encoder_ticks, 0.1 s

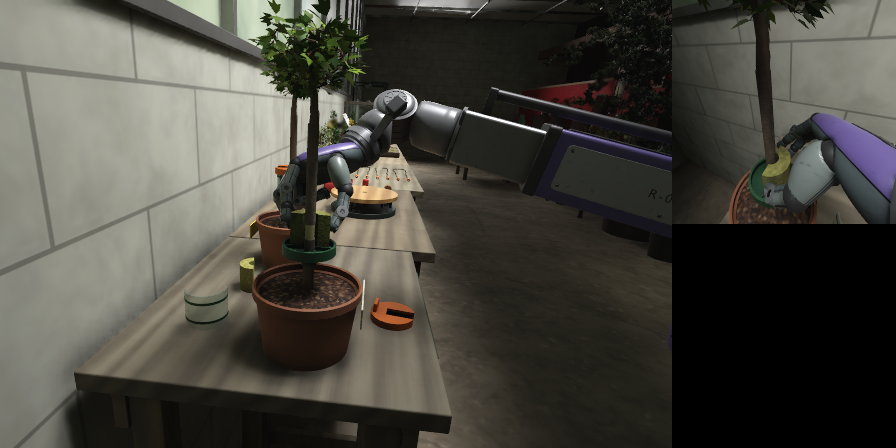R joints 5 102 91 49 -73 -13, 685 127 1034, -12 63 -77, 95 30 10, 45, tips 15 13 122, 24 77 123, 6 69 123, -8 29 65, -17 31 56. Torso joints 553. Base. Camera 507 596 1180, 27 -92 -29, -95 -30 5
2100,3204,91,2604,1220,1900,45,15,13,122,24,77,123,6,69,123,-8,29,65,-17,31,56,553,0,0,2048

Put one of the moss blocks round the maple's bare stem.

2106,3206,93,2606,1214,1897,48,15,10,122,24,80,123,6,72,123,-8,29,64,-16,31,57,553,0,0,2048
